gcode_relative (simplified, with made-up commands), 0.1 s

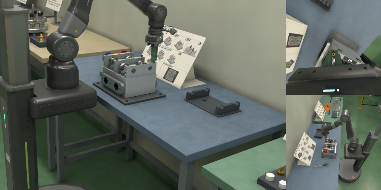R 481 -125 189, 0 0 -100, -84 -55 0, 9. Base. Camera -646 -1531 695, 57 74 -36, 81 -59 5

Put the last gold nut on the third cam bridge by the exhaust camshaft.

G91 G1 X0.0 Y0.0 Z0.0 A0.0 B0.0 C-12.4 S6.3
